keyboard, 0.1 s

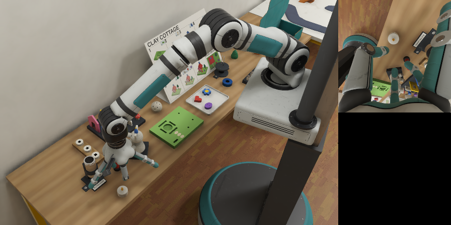R -163 976 718, 1 100 3, -36 -3 93, 53, tips 0 -35 147, 113 -37 129, 20 28 147, -20 28 147, -112 -37 129. Base. Camera 1083, 0 70 72, 100 0 0

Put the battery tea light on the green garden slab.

> a2 f7 s4 k1 e2
